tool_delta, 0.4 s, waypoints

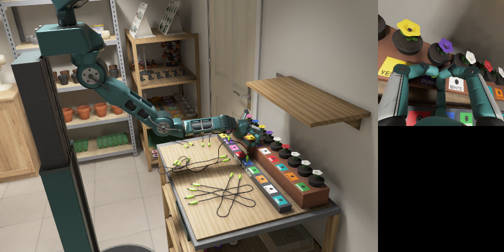R 303 698 1290, 83 56 6, 11 -5 -99, 2, tips 0 -14 137, 3 2 136, -9 5 135. Base. Camera 808, -2 43 90, 100 5 0

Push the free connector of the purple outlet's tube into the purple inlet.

R508500498500498500499t500516488i480489482m515491486 B500500500
